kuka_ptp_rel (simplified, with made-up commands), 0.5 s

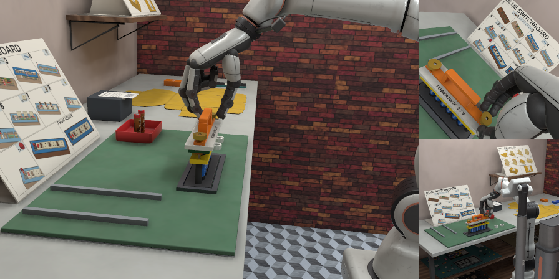R joints 18 -11 96 -1 75 -57, 541 -63 131, -1 -1 -100, 97 25 -1, 27, tips 21 42 176, 34 91 178, 9 91 177, -14 57 87, -31 55 78. Torso joints 196. Base. Camera 439 895 368, 10 -95 -30, -99 -12 4

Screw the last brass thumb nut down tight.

PTP_REL {A1 3.72, A2 6.42, A3 -6.38, A4 4.19, A5 14.10, A6 -27.94}
GRIP(28.4)
SET_thumb({thumb_x 0.4, thumb_y -1.0, thumb_z 0.1})
SET_ring({ring_x 0.1, ring_y -0.2, ring_z 4.3})
SET_little({little_x -0.1, little_y 0.6, little_z 3.3})
